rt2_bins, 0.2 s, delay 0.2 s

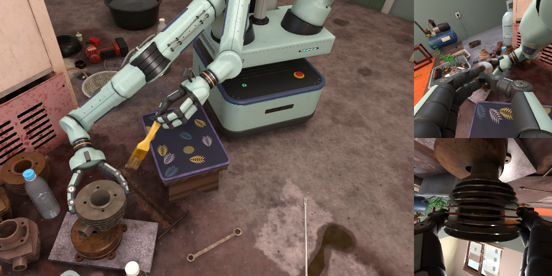R 505 -788 191, 92 12 -38, -17 98 -10, 144, tips 0 -85 177, 15 80 179, -15 82 179. L 418 -548 403, 27 -88 -39, -96 -21 -20, 5, tips 0 14 176, 15 -14 178, -15 -14 178. Camera 1142 -688 1090, -64 26 -73, 33 94 4

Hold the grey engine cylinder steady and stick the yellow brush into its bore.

0 126 133 127 119 125 127 39 128 128 128 128 128 128 128 128 128 128 128 128 128 128 128 255 128 128 128 128 128 128 128 128 128
